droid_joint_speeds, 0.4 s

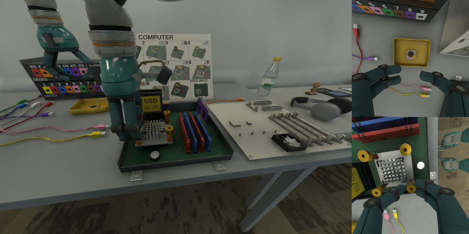R joints 94 26 -79 93 84 -83 -88, 412 47 72, 1 0 -100, -100 9 -1, 20, tips 0 -19 145, 12 18 147, -12 18 146. L joints 91 46 -70 51 -94 84 -62, 647 263 125, 9 1 -100, 6 -100 -1, 33, tips 0 26 130, 12 -24 131, -12 -25 131. Torso joints 467. Base. Head -8 33. Camera 195 -13 236, 83 -12 -54, -14 -99 0

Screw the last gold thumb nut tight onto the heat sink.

[0.02, 0.00, -0.03, 0.00, 0.02, 0.04, -2.00, 0.84, 0.000, 0.000, 0.000, 0.000, 0.000, 0.000, 0.000, 0.000, 0.000, 0.00, 0.00, 0.00, 0.00, 0.00, 0.00, 0.00, 0.74, 0.000, 0.000, 0.000, 0.000, 0.000, 0.000, 0.000, 0.000, 0.000, 0.000, 0.000, 0.000, 0.000, 0.00, 0.00]
